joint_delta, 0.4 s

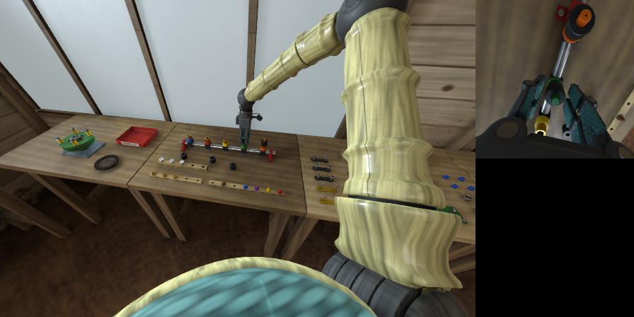R joints 132 27 14 93 141 48 140, 804 -352 115, 0 1 -100, -85 53 0, 44. Torso joints 663. Head -22 43. Camera 127 -32 666, 67 -28 -69, -38 -93 0

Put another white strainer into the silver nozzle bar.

R518501502500505518500500
